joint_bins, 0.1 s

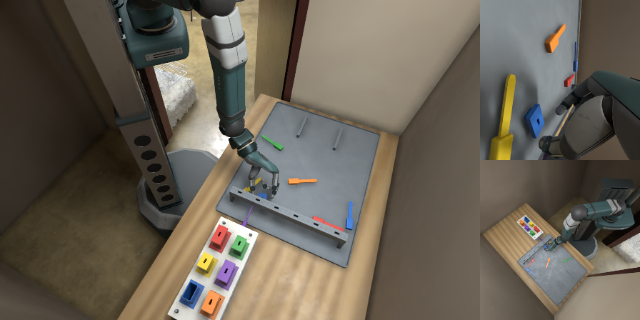R joints 70 68 111 -54 -58, 225 -525 46, -32 -62 -72, 89 -46 1, 23, tips 15 21 124, 15 73 125, 6 43 74. Torso joints 780. Base. Camera 6 -902 828, 21 55 -81, 94 -35 0

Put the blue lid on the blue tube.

128 132 125 126 128 42 128 128 128 128 128 128 128 128 128 128 128 128 128
